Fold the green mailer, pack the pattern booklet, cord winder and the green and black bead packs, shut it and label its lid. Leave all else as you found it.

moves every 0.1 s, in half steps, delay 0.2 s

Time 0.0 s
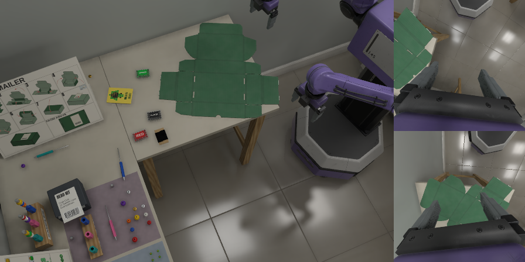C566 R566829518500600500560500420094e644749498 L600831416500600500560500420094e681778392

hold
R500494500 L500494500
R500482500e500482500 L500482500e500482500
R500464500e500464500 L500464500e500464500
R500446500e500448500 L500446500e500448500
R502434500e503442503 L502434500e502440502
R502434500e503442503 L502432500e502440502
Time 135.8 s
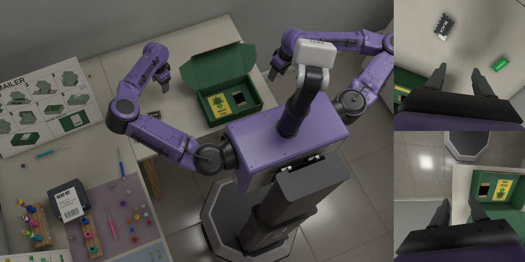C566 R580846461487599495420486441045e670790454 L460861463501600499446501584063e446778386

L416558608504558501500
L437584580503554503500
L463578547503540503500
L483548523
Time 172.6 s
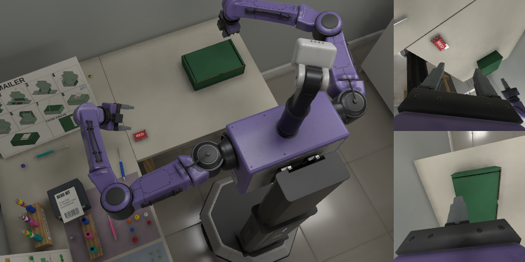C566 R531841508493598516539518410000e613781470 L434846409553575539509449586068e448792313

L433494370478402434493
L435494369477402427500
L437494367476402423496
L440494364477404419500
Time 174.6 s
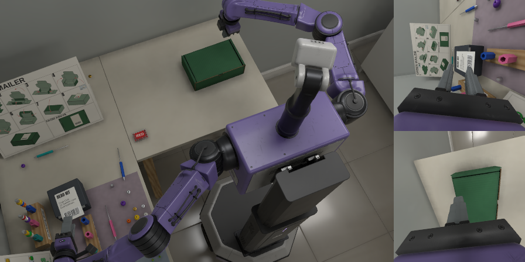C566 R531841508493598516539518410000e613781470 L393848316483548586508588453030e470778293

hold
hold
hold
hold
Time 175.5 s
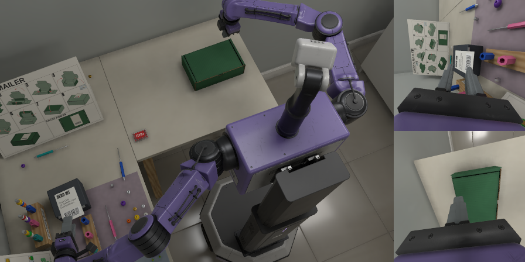C566 R531841508493598516539518410000e613781470 L393848317483549586509587452030e470778293

hold
L499522504504500501500e489516504
L498546508508500502497
L497566512510500502500
L495570515512500503500
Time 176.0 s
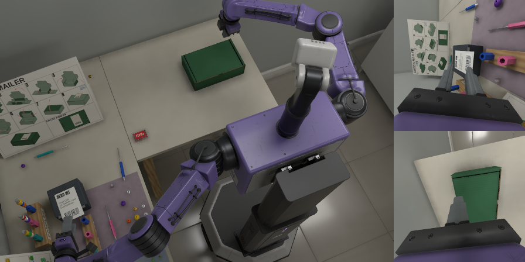C566 R531841508493598516539518410000e613781470 L393851317483547587509588454027e469780293

L492554519
L490534525
L488518528
L488512528
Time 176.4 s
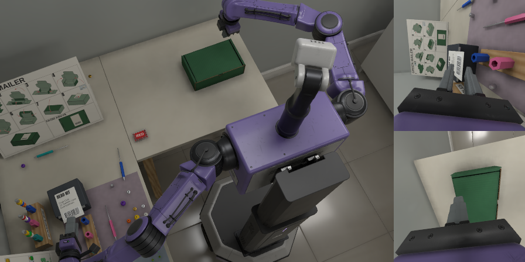C566 R531841507493598516540518410000e613781470 L391861320483542589508591459027e465789295

hold
L493502511
L497496503
L500488502500500500473
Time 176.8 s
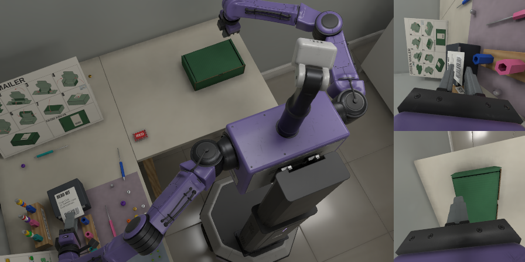C566 R531841508493598516539518410000e613781470 L390862324483542589508591458027e464790296

L500484500
L502482500
hold
hold
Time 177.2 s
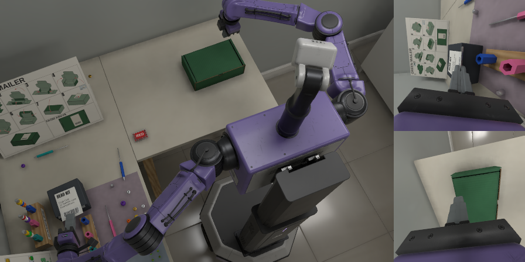C566 R531841508493598516539518410000e613781470 L389860324483542589508591459001e464788295

hold
hold
hold
hold
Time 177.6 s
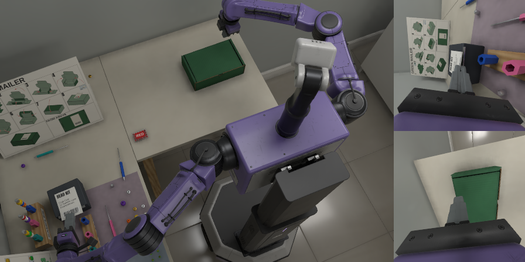C566 R531841508493598516539518410000e613781470 L389859324483542589509591459001e465788295

L501474496
L503450497
L503430497
L502424500
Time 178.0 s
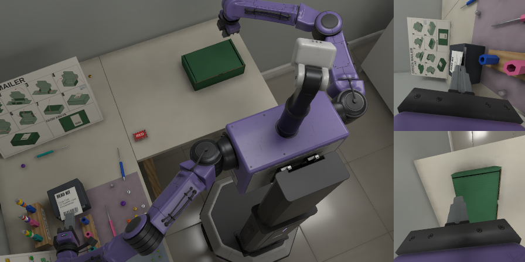C566 R531841508493598516540518410000e613781470 L389856324483542589509591459000e465786295

L500424502
L500428502
R502500500 L500448502
L502470502
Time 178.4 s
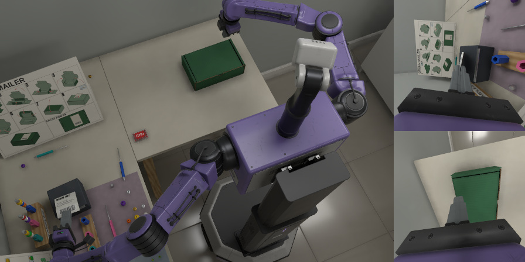C566 R531841508493598516539518410000e613781470 L390844324483543589508590458000e469778293

R500500500 L500488500
hold
hold
L500500500
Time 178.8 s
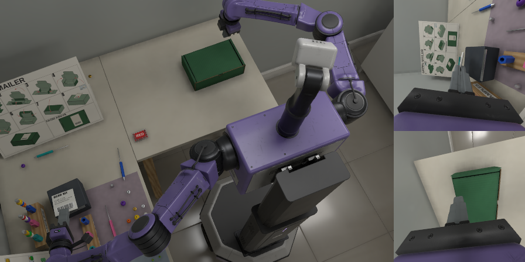C566 R531841508493598516539518410000e613781470 L390840324483543589508590458000e470776293

L510496521500502500500
L526486557502506500500
L538484597502508500500e516456503
R502500500 L542490622502510498500e515454507
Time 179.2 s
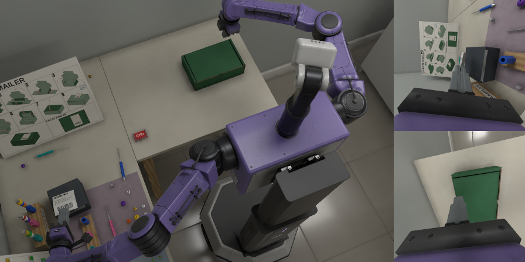C566 R531841508493598516539518410000e613781470 L391840327484542589507591458000e471774293

L544498635502508498500e506460512
L543504639502508500500
L545506639502508500500
L545506639502510500500
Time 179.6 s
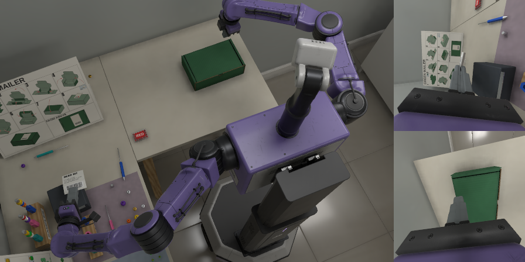C566 R531841508493598516539518410000e613781470 L397839348488541590506591459000e472768295

L547506640500510500500
L547504640502510500500
L549504638502508500500
L550504636502508500500e471504520
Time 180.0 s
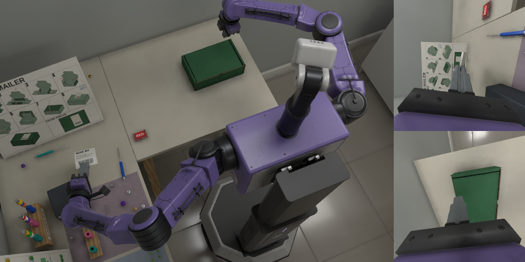C566 R531841508493598516539518410000e613781470 L405840371493540591503591460000e470766296

L553504637502508500500
L554502635500508498500
L558502636502508498500
L558500634
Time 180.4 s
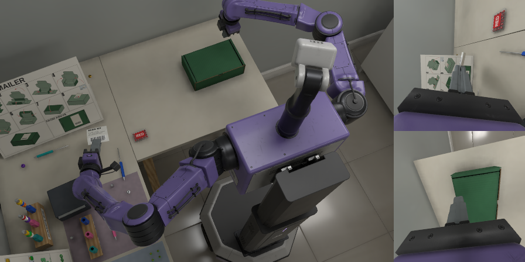C566 R531841508493598516539518410000e613781470 L413841393497540592501592460000e465768300

L560500634502506500500
L563498633502506500500
L565500631502506500500
L567500630502506500500
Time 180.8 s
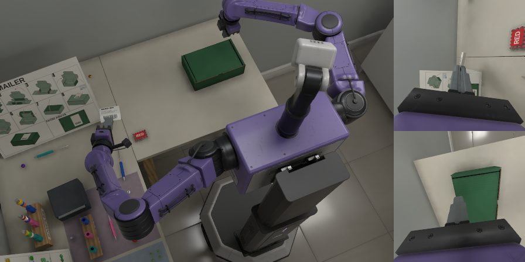C566 R531841508493598516539518410000e613781470 L422841416501539592500592461000e458773305

L570500628
L574498627502504500500
L577498624
L579498622
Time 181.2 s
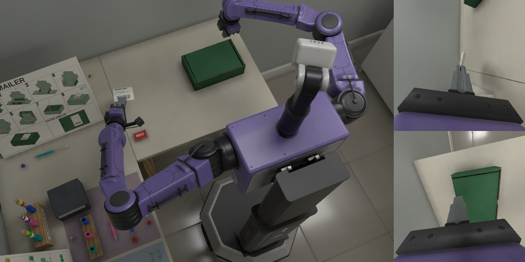C566 R531841508493598516539518410000e613781470 L434841437504538592499593462000e449781314

L584500619
L589500616
L596498612502498500500
L604496603e471540610
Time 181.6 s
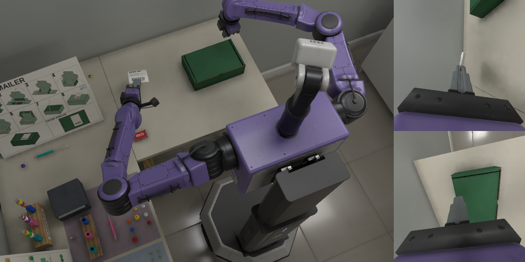C566 R531841508493598516539518410000e613781470 L447841457504538593499593462000e441792327

L613496593504496501500
L621496582504494501500
L628498570502492500500
L634498559502490500500
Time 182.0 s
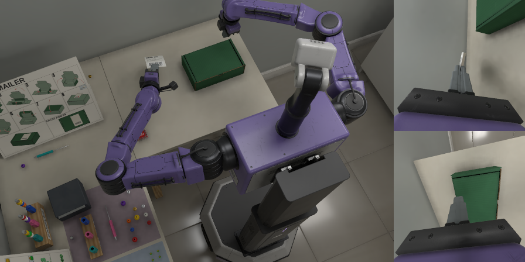C566 R531841508493598516539518410000e613781470 L465841473503536593499593464000e437798345

L639500547502490500500
L641502538502490500500e526544623
L643504528502488500500
L645508520502486500500
